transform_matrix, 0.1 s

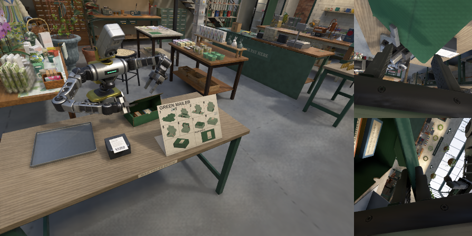R 471 -34 146, -2 99 -13, -59 9 80, 10. L 527 38 251, -10 -63 -77, 99 -15 0, 66. Base. Camera 1441 -654 806, -56 61 -56, 70 71 7
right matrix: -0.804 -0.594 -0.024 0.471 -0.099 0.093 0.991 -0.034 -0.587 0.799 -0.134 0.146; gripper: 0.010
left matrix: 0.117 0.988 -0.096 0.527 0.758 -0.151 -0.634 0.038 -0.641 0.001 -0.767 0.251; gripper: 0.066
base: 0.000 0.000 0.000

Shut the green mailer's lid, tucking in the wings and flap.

right matrix: -0.803 -0.596 -0.023 0.471 -0.090 0.082 0.993 -0.034 -0.590 0.799 -0.119 0.147; gripper: 0.000
left matrix: 0.113 0.989 -0.093 0.530 0.759 -0.147 -0.635 0.038 -0.641 0.001 -0.767 0.247; gripper: 0.026
